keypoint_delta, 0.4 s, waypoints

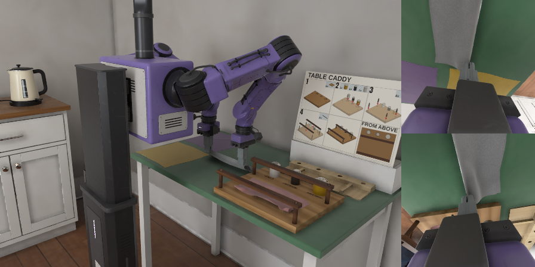R 175 513 1290, 0 100 0, 75 0 66, 2. L 40 512 1438, 0 100 0, -75 0 -66, 2. Base. Camera 567, 0 29 96, 100 -1 0

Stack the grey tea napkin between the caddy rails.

R511443508497499496504499502 L511443510494499497501499503 B500500500
